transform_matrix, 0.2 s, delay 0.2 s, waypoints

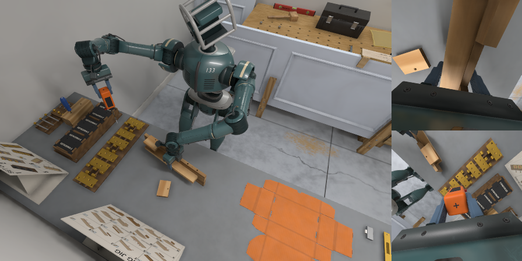R 475 -311 387, 9 13 -99, 87 -49 1, 42. L 496 51 61, 3 -1 -100, -99 17 -3, 58. Base. Camera 929 385 1067, -54 -26 -80, -46 89 2
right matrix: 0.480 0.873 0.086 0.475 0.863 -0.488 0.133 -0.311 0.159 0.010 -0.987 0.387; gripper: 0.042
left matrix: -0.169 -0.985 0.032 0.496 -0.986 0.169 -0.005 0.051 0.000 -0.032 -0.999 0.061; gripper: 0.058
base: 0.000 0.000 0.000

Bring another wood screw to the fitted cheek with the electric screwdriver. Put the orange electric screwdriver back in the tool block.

right matrix: 0.355 0.933 0.062 0.472 0.920 -0.361 0.154 -0.255 0.166 0.003 -0.986 0.394; gripper: 0.032
left matrix: -0.169 -0.985 0.031 0.494 -0.986 0.169 -0.005 0.052 0.000 -0.032 -1.000 0.056; gripper: 0.018
